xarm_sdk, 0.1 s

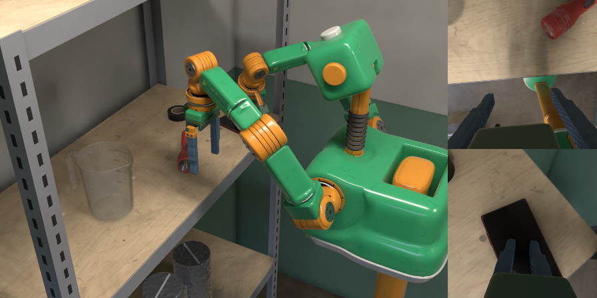R 411 -136 23, 32 -29 -90, -68 -74 0, 20. L 336 181 107, 0 0 -100, 0 -100 0, 80. Camera -247 1095 847, 42 -72 -55, -87 -50 -2
right.set_servo_cartesian([410.7, -136.5, 22.6, 179.9, -25.6, -42.5])
right.set_gripper_position(209)
left.set_servo_cartesian([335.6, 180.9, 107.0, -179.9, 0.1, 0.1])
left.set_gripper_position(850)

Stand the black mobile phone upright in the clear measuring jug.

right.set_servo_cartesian([410.8, -108.2, 18.7, 180.2, -21.3, -46.6])
left.set_servo_cartesian([336.8, 182.6, 106.7, -180.1, 0.1, 0.0])
